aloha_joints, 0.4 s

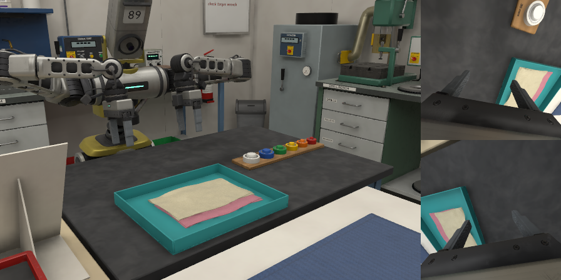R joints 124 50 -109 120 104 -83 -24, 396 -186 139, 17 0 -99, -99 0 -17, 90. L joints 101 26 -82 110 94 -97 -5, 396 54 140, 18 0 -98, 98 1 18, 90. Torso joints 290. Base. Camera 1395 -621 473, -76 58 -30, 61 80 0
[1.766, 0.458, -1.437, 1.929, 1.635, -1.697, -0.089, 0.82, 2.172, 0.878, -1.906, 2.090, 1.807, -1.443, -0.420, 0.82, 0.290, 0.000, 0.000, 0.000]

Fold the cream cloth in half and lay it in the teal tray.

[1.766, 0.459, -1.426, 1.935, 1.662, -1.707, -0.081, 0.82, 2.176, 0.881, -1.897, 2.095, 1.834, -1.462, -0.419, 0.82, 0.290, 0.000, 0.000, 0.000]
